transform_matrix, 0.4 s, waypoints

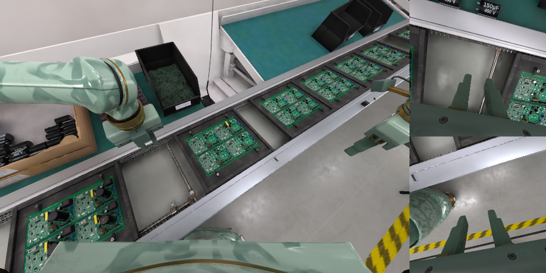R 385 -403 173, 1 0 -100, 47 -88 0, 34. L 411 164 146, 6 3 -100, 52 -85 1, 22. Base. Head 0 57. Camera 213 0 493, 54 0 -84, 0 -100 0
right matrix: 0.881 0.474 0.006 0.385 0.474 -0.881 0.002 -0.403 0.007 0.001 -1.000 0.173; gripper: 0.034
left matrix: 0.850 0.523 0.059 0.411 0.522 -0.852 0.026 0.164 0.064 0.009 -0.998 0.146; gripper: 0.022
base: 0.000 0.000 0.000
head: 0.002 0.999

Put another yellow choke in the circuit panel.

right matrix: 0.881 0.474 0.006 0.385 0.474 -0.881 0.001 -0.403 0.006 0.002 -1.000 0.174
left matrix: 0.845 0.530 0.073 0.396 0.528 -0.848 0.045 0.279 0.086 0.000 -0.996 0.162
base: 0.000 0.000 -0.001
